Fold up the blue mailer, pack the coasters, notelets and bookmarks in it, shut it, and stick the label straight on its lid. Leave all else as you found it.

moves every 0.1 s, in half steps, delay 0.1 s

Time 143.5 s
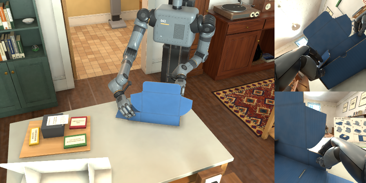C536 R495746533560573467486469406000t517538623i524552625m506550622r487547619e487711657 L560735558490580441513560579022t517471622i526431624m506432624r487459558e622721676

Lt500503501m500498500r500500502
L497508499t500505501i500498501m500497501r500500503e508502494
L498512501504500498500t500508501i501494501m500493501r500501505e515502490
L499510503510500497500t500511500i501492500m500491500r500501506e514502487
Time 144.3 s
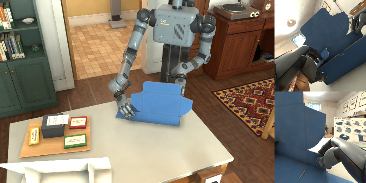C536 R495746533560573467486468406000t517538623i524552625m506550622r487547619e487711657 L561737560492588453516547587049t517485624i527419625m506421624r487460567e627722670

L505496493528520493500e554502432
L506498490521528492500i500501500e543496451
L506500490513534494500i500502500e541492465
L506500490509534496500i500503500e552488460
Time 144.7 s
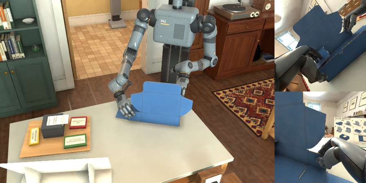C536 R495746533560573467486468406000t517538623i524552625m506550622r487547619e487711657 L562736560488593466535536587049t517486624i527418625m506421624r487460567e638722658

L506500488507534497500
L506500488507534497500i500504500
L506500488507534497500i500504500
L506500488507534497500
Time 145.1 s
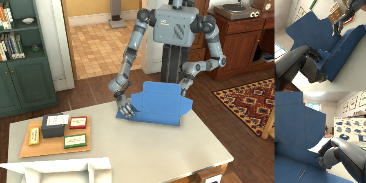C536 R495746532560573467486468406000t517538623i524552625m506550622r487547619e487711657 L564735558483595474557531576049t517486624i527419625m506421624r487460567e651716647

L506500488509534496500i500504499
L505500487507534497500i500504499
L505500487505534497500
L503502488504534498500i500503500
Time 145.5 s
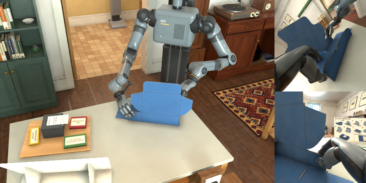C536 R495746532560573467486468406000t517538623i524552625m506550622r487547619e487711657 L565735557480596483576526559048t517486624i526422624m506421624r487460567e662707635

L502502486504534498500
L502502486502534499500
L500502487503534501500
L500504487503534501500i500501501
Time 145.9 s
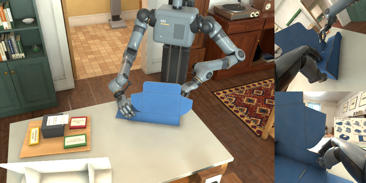C536 R495746533560573467486468406000t517538623i524552625m506550622r487547619e487711657 L566735555477597489589526537047t517486624i526422624m506421624r487460567e668695623

L499504485502534499500
L499506485501534502500
L498506486501534506500i500501500
L498506486501534506500i500500499
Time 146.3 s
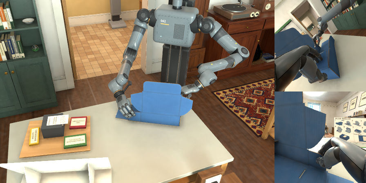C536 R495746532560573467486468406000t517538623i524552625m506550622r487547619e487711657 L566735552471596497595529510047t517486624i526422625m506421624r487460567e667688615

L498506486503534505500
L496506487501534506500
L497506488501532506500i500500501
L496504491502522504500i500500501
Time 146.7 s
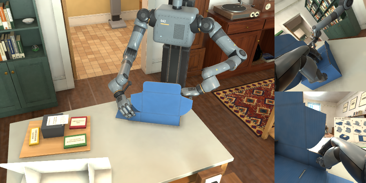C536 R495746532560573467486468406000t517538623i524552625m506550622r487547619e487711657 L565736550467594504594533488048t517486624i526421624m506421624r487460567e661691609

hold
hold
L496512500500500500500
L493518499501500502500
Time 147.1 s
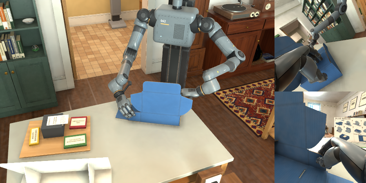C536 R495746533560573467486468406000t517538623i524552625m506550622r487547619e487711657 L565736550466594505593534484047t517486624i526422625m506421624r487460567e659691608

L491520500501500502500i500499500
L488522499501502502500
L488522499501502502500i500498499
Rt502529486r500499499 L490520498
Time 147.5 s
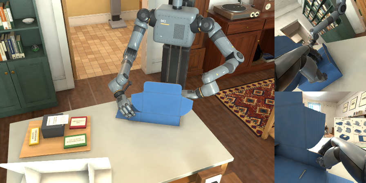C536 R495746533560573467486468406000t517538623i524552625m506550622r487547619e487711657 L563739550463593506591537483047t517486624i526421625m506423623r487460567e657693608

L495520498m500498502
Li500500501m500497502
Li500501501m500496503
hold
L496516497m500495504
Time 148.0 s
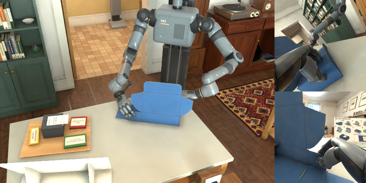C536 R495746533560573467486468406000t517538623i524552625m506550622r487547619e487711657 L563739550462592506591538483047t517486624i527421625m506423623r487460567e657694608

L497508499499498483500
L496500500496498469500m500494504
L492496502496498464500
L490494503498498463500
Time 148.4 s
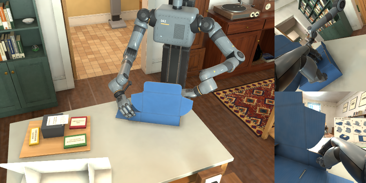C536 R495746533560573467486468406000t517538623i524552625m506550622r487547619e487711657 L563737551478597503596522483048t517486624i526421625m506421625r487460567e658689605

L486492502496498464500
L479492503495498467500m500497501
L474496501497498475500
L470498503498500486500m500498500
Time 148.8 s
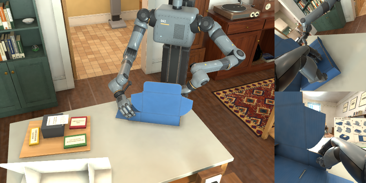C536 R495746533560573467486468406000t517538623i524552625m506550622r487547619e487711657 L560735552501600500599499484048t517486624i526421625m506420626r487460567e654685598

L467502505
L467506505500500496500
L469508506500500491500m500498500
L472510507498500487500
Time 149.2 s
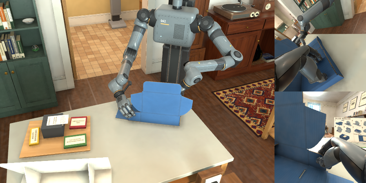C536 R495746533560573467486468406000t517538623i524552625m506550622r487547619e487711657 L554735553506600499598494484048t517486624i526421625m506421625r487460567e648686595

L477514507497500479500m500498500
L481512507496500473500m500501499
Rm500493496r500499500 L488508503498500481500m500502499
L495506498t501496500
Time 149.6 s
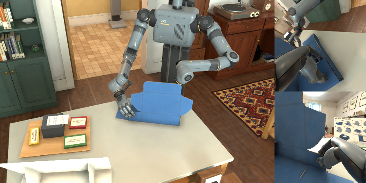C536 R495746532560573467486468406000t517538623i524552625m506550622r487548619e487711657 L551737555522598497596478484052t517489624i526421625m506420625r487460567e642685591

Lm500501500
Lt500494500
L497504499
L497504504t500494500
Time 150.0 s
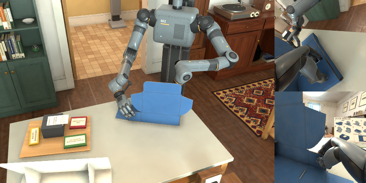C536 R495746532560573467486468406000t517538623i524552625m506550622r487548620e487711657 L551737555522597496596477484050t517488624i526421625m506421625r487460567e642685591

L498504510
L499506512t501493500
L501506511
L503508505503500510500t501495499
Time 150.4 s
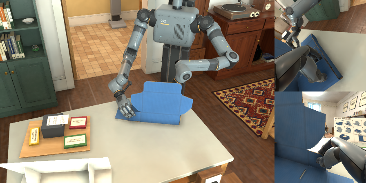C536 R495746532560573467486468406000t517538623i524552625m506550622r487548620e487711657 L551737557522597496596478484047t516485624i526421625m506421625r487460567e643685592

L504510500502500519500t502496499
L506512499504500522500t502497499
L505516497504500522500
Lt503497500
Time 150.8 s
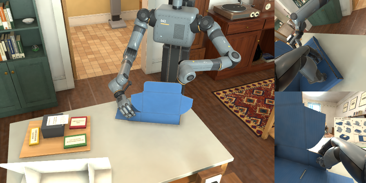C536 R495746533560573467486468406000t517538623i524553625m506550622r487548620e487711657 L552736558507600497598492484047t516485623i526421625m506420625r487460567e648687595

hold
hold
L496512497503496496500t503502502i500496500m500496500
L492504497501496488500t503503502
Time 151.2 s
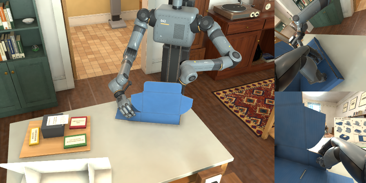C536 R495746533560573467486468406000t517538623i524552625m506550622r487548620e487711657 L552736557510600498598490484048t516485623i526421625m506420625r487460567e648687595

L490506498499500483500t504504501m500497500
L492510502497506479500t503503500
L495508503498512486500t502502500
L499504503500514496500t501502500
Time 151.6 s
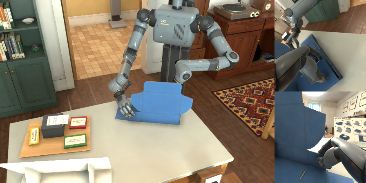C536 R495746532560573467486468406000t517538623i524552625m506550622r487548620e487711657 L551737558523597494595476479055t518489624i527418625m506417625r487460567e642685591

L501504502503514501500
L501504502503512501500t500501500
L500504500500506500500
L499504498500502500500
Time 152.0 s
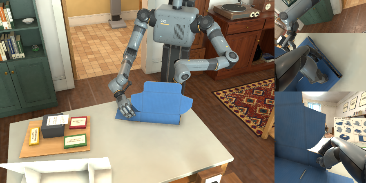C536 R495746532560573467486468406000t517538623i524552625m506550622r487548620e487711657 L551737559523597493593476472056t518490624i527418625m506417625r487460567e642685591

L500504496503500505500t499500500
L500506496503500512500
L503508496504500513500
L505510496503500512500
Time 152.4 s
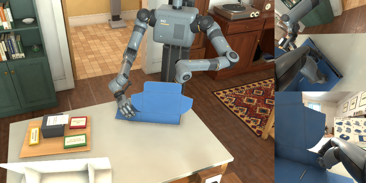C536 R495746533560573467486468406000t517538623i524552625m506550622r487548620e487711657 L551737559516599495594483472057t517491624i527418625m506417625r487460567e643685592

L502510495502500508500t499498500
hold
Lt499497500
Lt499497500
L499508494503498501500t499497499
L497504490501486497500
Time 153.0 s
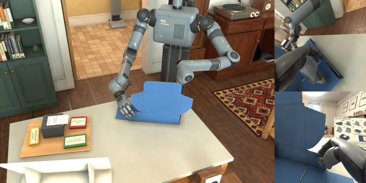C536 R495746533560573467486468406000t517538623i524552625m506550622r487548620e487711657 L551737559514599495595485472057t517491624i527418625m506417625r487460567e644686593

L494500487498472496500t498497499e504496500
L494496487499470507500t498497500
L497494488501472521500
L501494488502474528500
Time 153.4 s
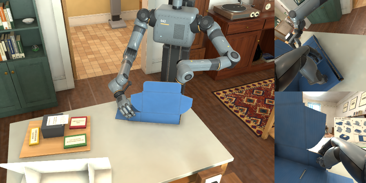C536 R495746532560573467486468406000t517538623i524552625m506550622r487548620e487711657 L550736557510599498599490492056t515490623i527417625m506417625r487460567e648686595

L503494488501474526500t501496501
L500496487499470521500
L500500487498468514500
L501502488500466509500t501497500
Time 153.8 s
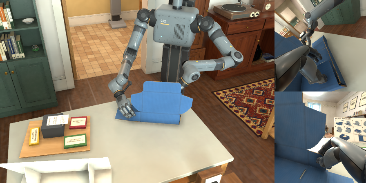C536 R495746532560573467486469406000t517538623i524552625m506550622r487548620e487711657 L551734555496600499599504511055t516489624i527417625m506417625r487460567e654689601

L500502487499462507500t502498500
L500504487498462505500
L503504488499464503500
L503504488499464503500
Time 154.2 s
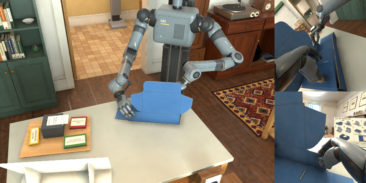C536 R495746532560573467486468406000t517538623i524552625m506550622r487548620e487711657 L551734552493600497591508541054t516488624i527417625m506417625r487460567e655693606

L501504488500462500500
L504504489502462499500t502500500
L504506489503464496500
L503508488505464493500
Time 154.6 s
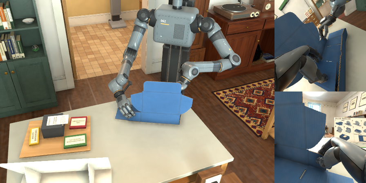C536 R495746532560573467486468406000t517538623i524552625m506550622r487548620e487711657 L553734550495600496577506564054t517488624i527417625m506417625r487460567e652699609

L503508488508470489500t501501500
L502506490512494488500
Rr500497499 L502504490512516488500
L506502488509528491500t500502500
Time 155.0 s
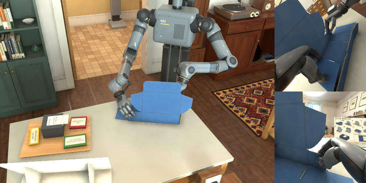C536 R495746532560573467486469406000t517538623i524552625m506550622r487548620e487711657 L553735549503600503571496570054t518488624i527417625m506417625r487460567e648698605

L508502489505534496500t499501500
L508502489502534499500
L508502489500534500500
L506502490500534500500m500499500
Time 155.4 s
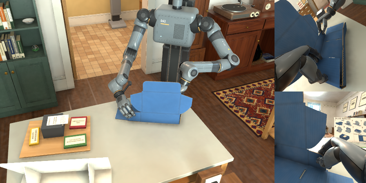C536 R495746533560573467486469406000t517538623i524552625m506550622r487547620e487711657 L556735547507600503588492547055t517489624i527417625m506418625r487460567e650693602

L506502488501534502500
L505502487499534503500
L507504486499534503500
L505504487502534504500
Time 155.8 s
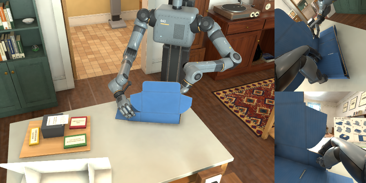C536 R495746533560573467486469406000t517538623i524552624m506550622r487547620e487711657 L557735546506600501597494525055t517489624i527417625m506418624r487460567e651690599

L505504487502534504500
L506506488501532506500
L506508488500530513500m500498501
L505512491501524520500
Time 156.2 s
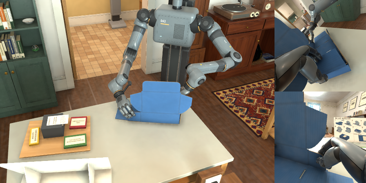C536 R495746532560573467486469406000t517538623i524552624m506550622r487547620e487711657 L558735543499600500600501497055t517489624i527417625m506417624r487460567e650688598

L505516493503518525500
L504518494503510530500
L503518496504502531500m500499500
L501514497502500519500
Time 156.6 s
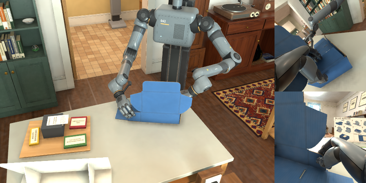C536 R495746532560573467486469406000t517538623i524552624m506550622r487547620e487711657 L558738542477597502597523489056t517489624i527417625m506416625r487460567e651692602

L501508497501500506500
hold
Lm500501500
L496506497501500497500
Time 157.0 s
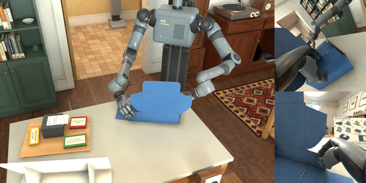C536 R495746533560573467486469406000t517538623i524552624m506550622r487547620e487711657 L559738542474597503596526489056t517489624i527417625m506416625r487460567e651693602

L495512498501502493500i500500499
L495520498498502487500m500501500
L493526499499502479500
L490524498498500472500
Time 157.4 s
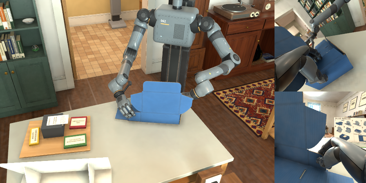C536 R495746532560573467486468406000t517538623i524552624m506550622r487547620e487711657 L558741542481598502597519488056t517490624i527417624m506417624r487460567e649693600

L492514497498500481500
L496506497
hold
hold
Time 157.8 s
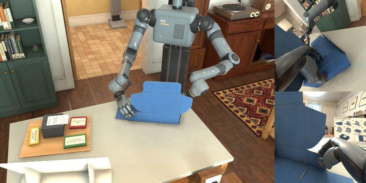C536 R495746532560573467486468406000t517538623i524552624m506550622r487547620e487711657 L558743543491600501599509487057t517490624i527417624m506416624r487460567e647692599

L496510497498500487500
L495514498498498477500t500498500
L494512496499498474500t500499500
L495512498497500475500m500501501
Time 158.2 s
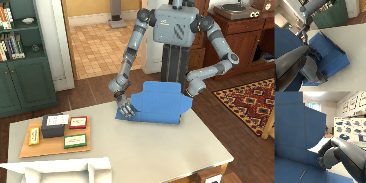C536 R495746533560573467486469406000t517538623i524552625m506550622r487547620e487711657 L557745542505600499599495488056t517490624i527417624m506417624r487460567e644690596

L496512497497500475500t500499500
L496508497498500477500
L496504497499500485500i500500501m500501500
Rr500496498 L496504497499500494500
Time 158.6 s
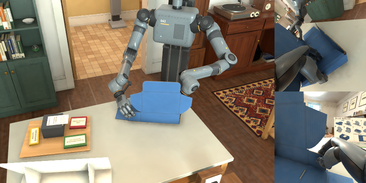C536 R495746533560573467486469406000t517538623i524552624m506550622r487547620e487711657 L558746542521598497597479488056t517490624i527417625m506418625r487460567e640688593

Lt500498500
hold
Lt500493500i500502500m500504499
L501504497t501478498i499510499m500511498r500500498
L504504498t502464492i499517497m500517495r500500497
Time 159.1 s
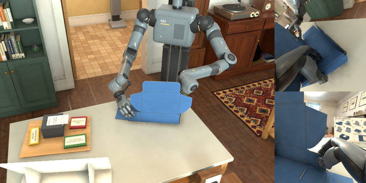C536 R495746533560573467486469406000t517538623i524552624m506550622r487547620e487711657 L558746542521598497597479488054t517489624i527418625m506419625r487460567e640688593

L503504496501500497500t503462490i499519497m500520494
L501502497t503464489i498520496m500525492r500500497
L496498497t504467490i498520496m500525492r500500497
L496496497
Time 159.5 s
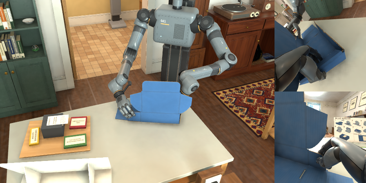C536 R495746532560573467486469406000t517538623i524552624m506550622r487547620e487711657 L560747542523597498597477488038t517478622i526424624m506422626r487460563e641688593

L498496496r500500497
L500496496
L496498497500500500500t503468488i499511498m500508499r500499497
L496498497500500500500t502468487m500504501
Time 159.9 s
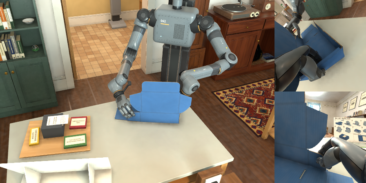C536 R494746532560573467486469406000t516538623i524552624m506550622r487547620e487711657 L561747542523597497596477488010t518469621i525441621m506442619r487459560e641688593

L496500497t502468486i499508498m500504501r500499498
L494500496t502469485i499509497m500506499
L496500495t503469485i499511496m500508498
L496500495500500500500r500500499
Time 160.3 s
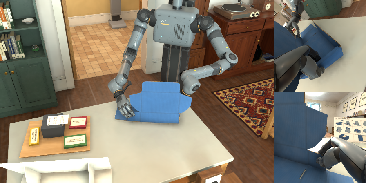C536 R494746533560573467486469406000t516538623i524552624m506550622r487547620e487711657 L562747542524597497596476488004t518464621i524443622m506444621r486457557e642688593

L498502496t503469485i499511496
L500502496m500509497
L503502496t502470485
hold
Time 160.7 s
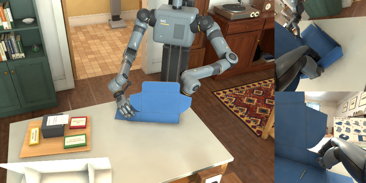C536 R494746533560573467486469406000t517538623i524552624m506550622r487547620e487711657 L562746542523597497596476488004t518463622i524443622m506443622r486457556e642688593

L503504496501500497500
R507520501
L503504496
hold
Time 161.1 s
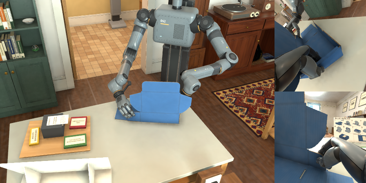C536 R494746533560573467486468406000t517538623i524552624m506550622r487547620e487711657 L562746542524597497596476488004t517463622i524443623m506443623r486457556e642687593

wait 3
L505508497502498513500
L508514498503498525500
R507520501 L508516498505498529500
R504520503 L507516497505498529500
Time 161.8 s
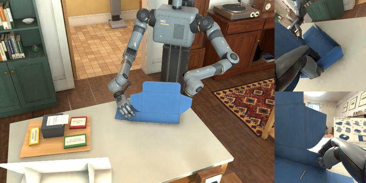C536 R495746532560573467486468406000t517538623i524552624m506550622r487547620e487711657 L563748542512599498599488488003t517463622i524443623m506443623r486456556e646690597

R503522501 L507514497504498518500t502469484m500508496
hold
L506516495504496505500
hold
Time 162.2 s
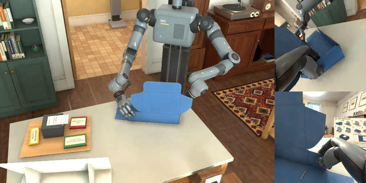C536 R495746533560573467486468406000t517538623i524552624m506550622r487547620e487711657 L562748542502600498599497487003t517464622i524444622m506445623r486456557e648691598

Lm500507497
hold
Lt500476490i500507497m500505498
Lt500491497i500503499m500502499r500501500
Lt500501500i500499500m500499500r500500501
Lt500501500i500499500
Lt500501500i500498500m500498500
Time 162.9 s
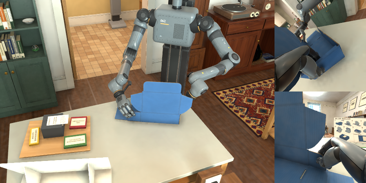C536 R495746533560573467486468406000t517538623i524552624m506550622r487547620e487711657 L562748542502600498599498487007t517467623i524443623m506443624r486456557e648691598

Lt500501500i500498500m500498500
Lt500505500i501494501m500493500r500501501
Rm500494497 Lt499509500i501490501m500490500r500502503
Lm500491501r501504506
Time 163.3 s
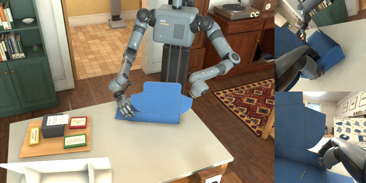C536 R495746533560573467486468406000t517538623i524552624m506550622r487547620e487711657 L562748542501600498599499488014t517470623i525439623m506439624r486456557e648691599

Lt500505501i500494501m500494501r500503507
Lt500501501r501503511
Lr500502511
Lm500499500r500501511
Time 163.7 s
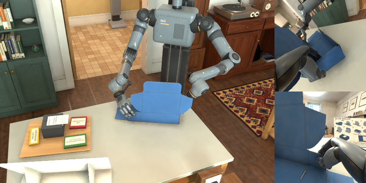C536 R495746533560573467486468406000t517538623i524552625m506550622r487547620e487711657 L563747542500600497599500488029t517476624i526431624m506431624r487460562e649691599

Lr500499510
L503524496r500499509
Lr500499509
Lr500498509
